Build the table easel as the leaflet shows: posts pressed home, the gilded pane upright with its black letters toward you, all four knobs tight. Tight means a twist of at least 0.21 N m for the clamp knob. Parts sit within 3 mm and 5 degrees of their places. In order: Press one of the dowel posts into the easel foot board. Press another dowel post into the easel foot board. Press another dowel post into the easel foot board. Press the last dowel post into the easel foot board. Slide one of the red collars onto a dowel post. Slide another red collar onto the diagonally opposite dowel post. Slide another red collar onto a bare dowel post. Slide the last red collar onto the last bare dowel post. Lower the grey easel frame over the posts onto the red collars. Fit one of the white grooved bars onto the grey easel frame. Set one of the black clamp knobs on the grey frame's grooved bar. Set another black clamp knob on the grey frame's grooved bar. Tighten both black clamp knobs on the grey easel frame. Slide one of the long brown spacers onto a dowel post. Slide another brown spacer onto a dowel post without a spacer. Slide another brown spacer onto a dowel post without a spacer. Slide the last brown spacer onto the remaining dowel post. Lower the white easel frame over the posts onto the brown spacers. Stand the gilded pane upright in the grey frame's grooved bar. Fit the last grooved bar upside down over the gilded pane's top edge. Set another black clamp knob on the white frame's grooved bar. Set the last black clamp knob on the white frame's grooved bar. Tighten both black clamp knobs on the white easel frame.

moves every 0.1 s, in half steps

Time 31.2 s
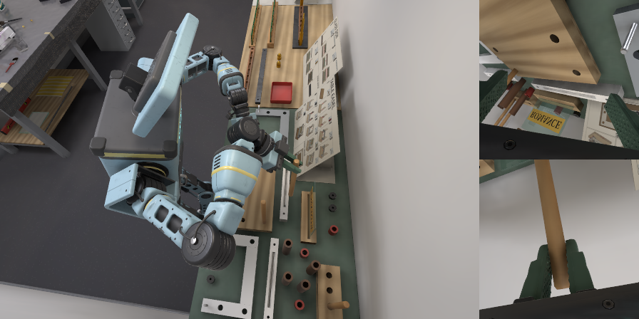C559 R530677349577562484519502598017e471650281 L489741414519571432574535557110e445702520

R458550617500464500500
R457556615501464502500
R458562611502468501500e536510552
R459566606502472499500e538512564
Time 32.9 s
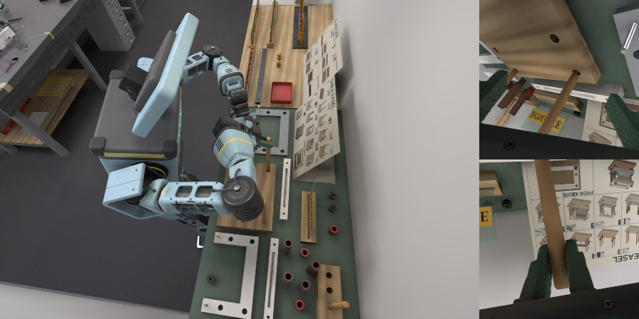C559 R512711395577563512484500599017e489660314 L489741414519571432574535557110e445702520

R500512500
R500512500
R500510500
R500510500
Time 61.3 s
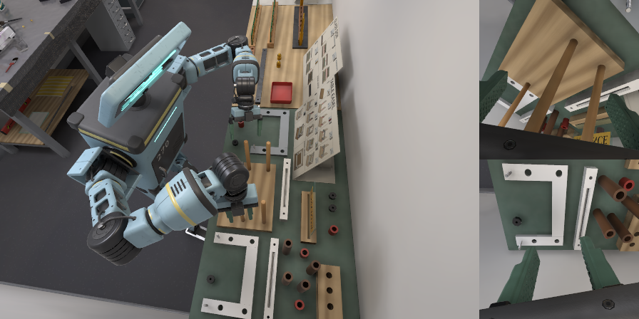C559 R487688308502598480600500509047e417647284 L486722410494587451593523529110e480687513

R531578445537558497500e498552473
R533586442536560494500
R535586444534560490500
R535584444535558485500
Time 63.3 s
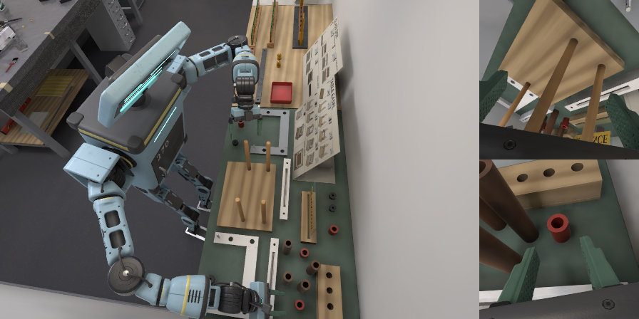C559 R518755258576565499499499400047e404692269 L486722410494587451593523529110e480686513

hold
hold
R508508500
R521518500
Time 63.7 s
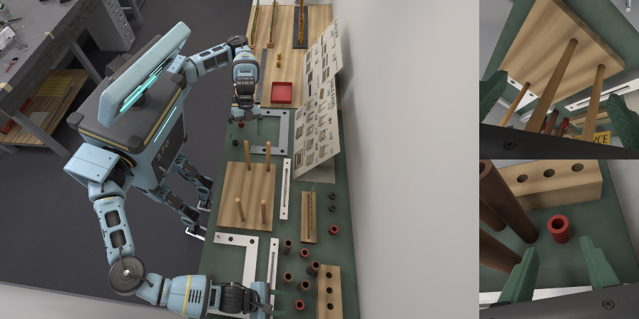C559 R519755258576565499499499400047e405692270 L486722410494587451593523529110e480686513

R535528498
R543532498
R539534499
R535528498
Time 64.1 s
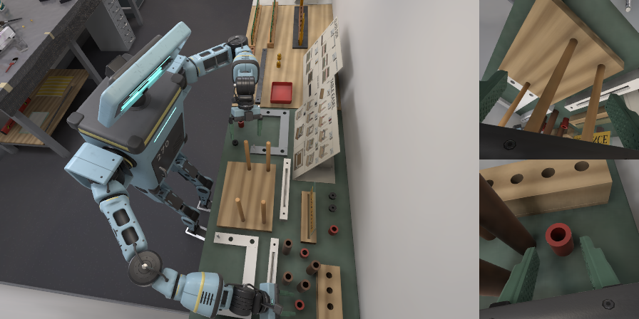C559 R527762258576565499499500400047e414700277 L486722410494587451593523529110e480686513

R532526497
R531526499
R525522499
R518514499
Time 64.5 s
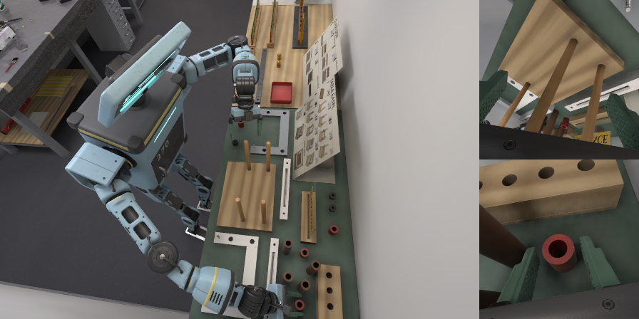C559 R534768258576565500500500400047e424707286 L486722410494587451593523529110e480686513

R508508500
hold
hold
hold
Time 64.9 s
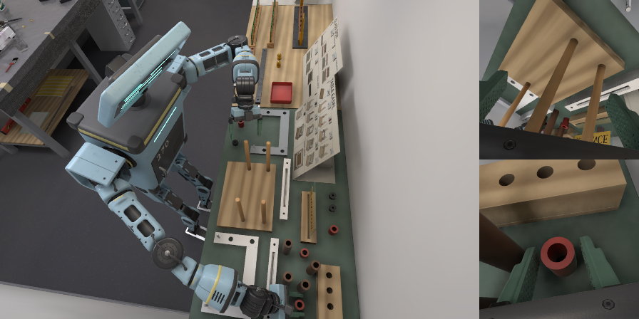C559 R535769259576565500499500400047e426708288 L486722410494587451593523529110e480686513

R500500500500500500460
R500500500500500500460
R500500500500500500460
R500500500500500500469
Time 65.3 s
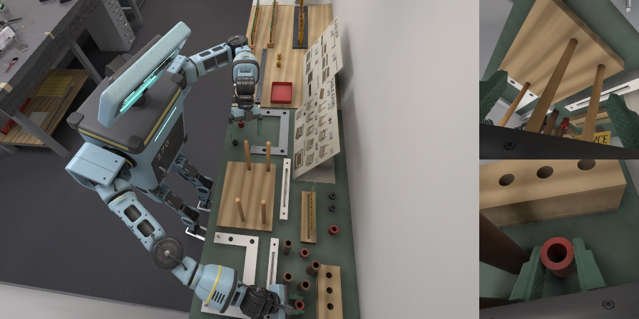C559 R535769258576565499499500400030e426708288 L486722410494587451593523529110e480686513

R500496500
R500484500
R500466500
R500436500
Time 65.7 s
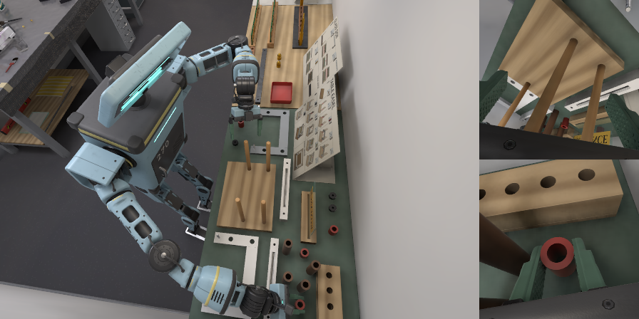C559 R535764259576565499499500400030e424705286 L486722410494587451593523529110e480686513

R500410500
R498388501
R498378501
R500372500
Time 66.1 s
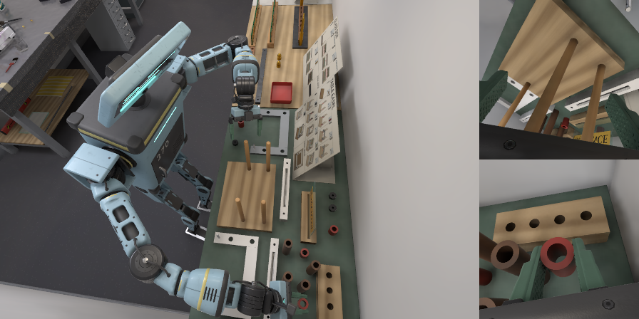C559 R535742258576565498499499400030e419691278 L486722410494587451593523529110e480686513

R499372502
R498374509
R494376516
R487384539500498500500e476432490
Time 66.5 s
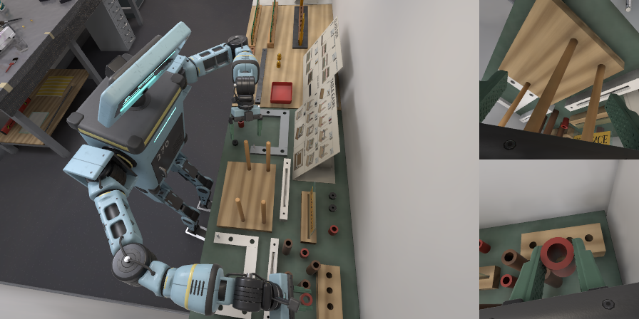C559 R534711260576565498499499400030e416677275 L486722410494587451593523529110e480686513

R477398561500492500500
R471424584500472500500
R465450600501450502500
R462474611501436502500
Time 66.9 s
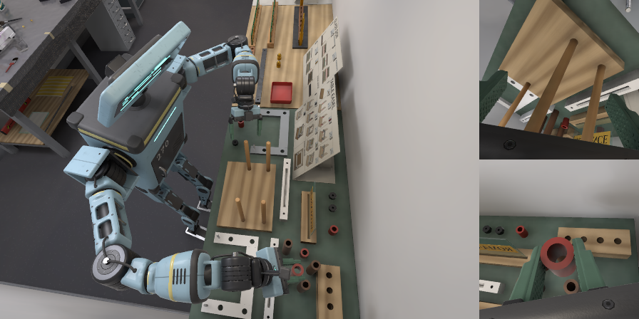C559 R526696279574566517524498403030e409669272 L486722410494587451593523529110e480686513

R460488616502430499500
R455498622502428499500
R452498625502428499500
R452500625502430499500e519510509
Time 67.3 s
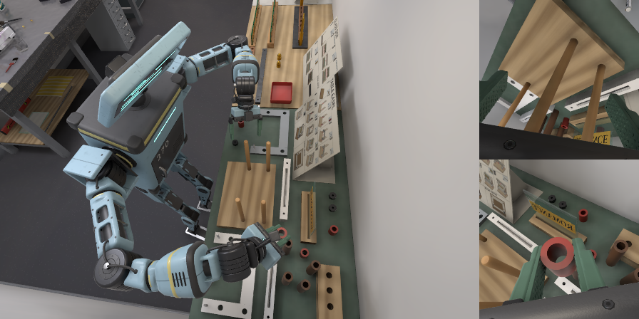C559 R517695302558566548565499424030e409673271 L486722410494587451593523529110e480686513

R451502623500432500500
R450502619500438500500
R454506610502448499500
R465520586502466499500
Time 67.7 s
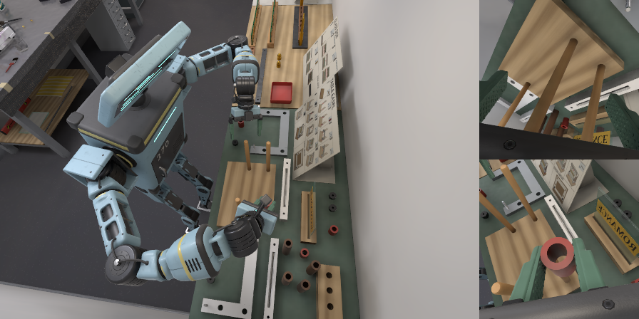C559 R505696329529566569593499462030e414674274 L486722411494587451593523529110e480686513

R479534556
R490536528502496501500
R496526507
R500514500500500500500
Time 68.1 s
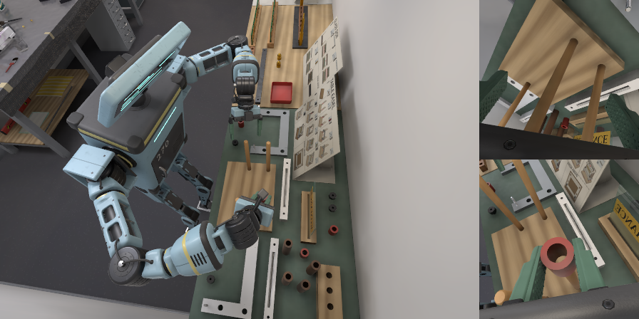C559 R503702335526565571594500465030e414678274 L486722410494587451593523529110e480686513

hold
hold
R500502500
R500506500
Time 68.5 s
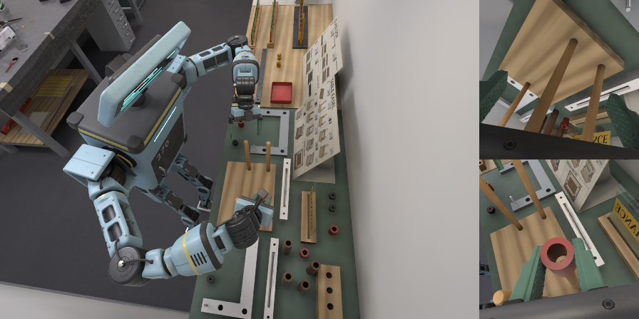C559 R503703335527566571594499465030e414678274 L486722410494587451593523529110e480686513

R500508500
R500508500
R500510500
R500510500
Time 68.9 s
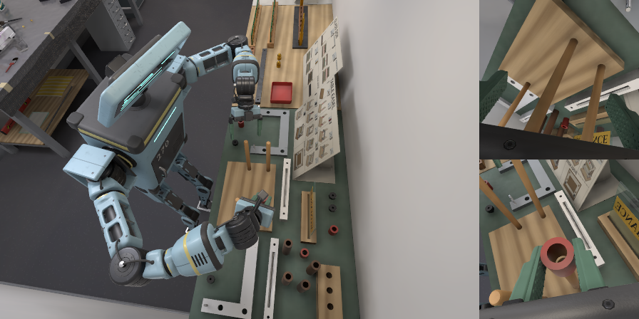C559 R503705335527566571594499465030e414679274 L486722410494587451593523529110e480686513

R500510500
R500510500
R500508500
R499504498
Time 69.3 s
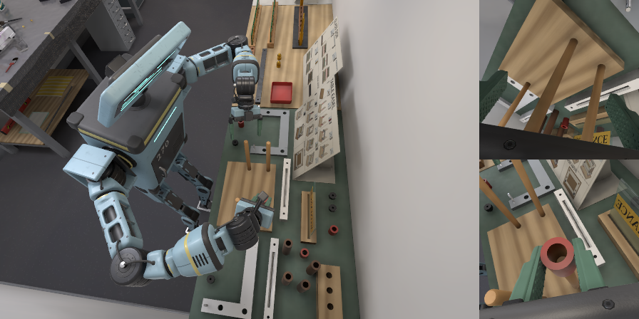C559 R503706335527566571594499465030e414680274 L486722410494587451593523529110e480686513

hold
R500500500
hold
R500502500
R500518500
R500538500
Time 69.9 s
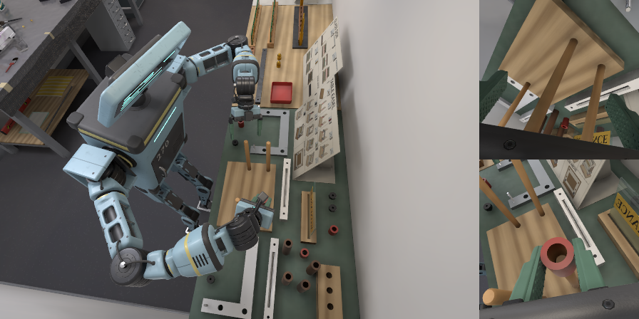C559 R503707335527566571594499465030e414681274 L486722410494587451593523529110e480686513

R500564500e498522499
R500582500
R500590500
R500590500
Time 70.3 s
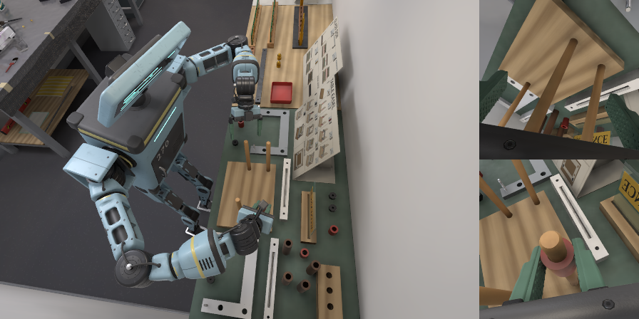C559 R503725335526565571594499466030e413687274 L486722410494587451593523529110e480686513

R500590500
R500592500
R502592499
R500588500e505536511
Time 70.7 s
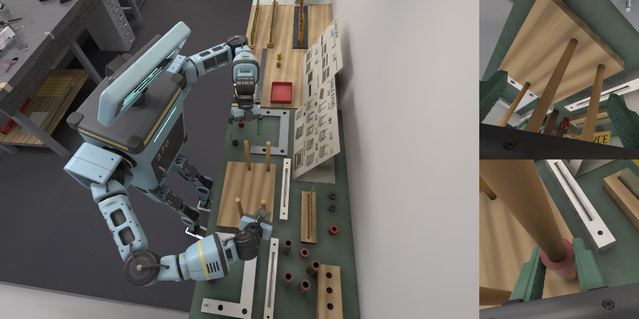C559 R503745335526565571594500466030e414697276 L486722410494587451593523529110e480686513

R500580500
R500570500
R500550500
R500530500
